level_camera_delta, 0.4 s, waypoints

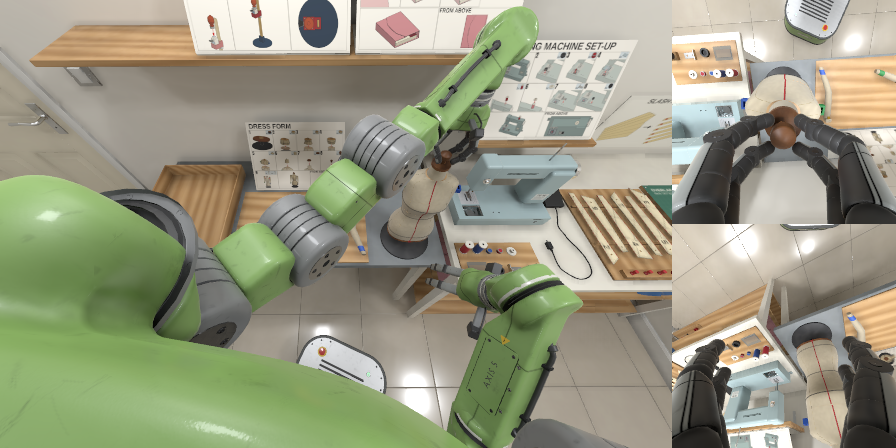R 300 559 169, 15 93 35, -92 0 40, 126, tips 18 -74 147, 18 74 147, -18 74 147, -18 -74 147. L 286 439 481, 0 100 0, -100 0 8, 21, tips 18 18 147, 18 -18 146, -18 -18 147, -18 18 147. Base. Camera 1660, 0 85 52, 100 0 0

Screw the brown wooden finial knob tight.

R500500500t500500500i500500500m500500500r500500500 L500500500500398500501t500501500i500500500m500500500r500500500 B500500500
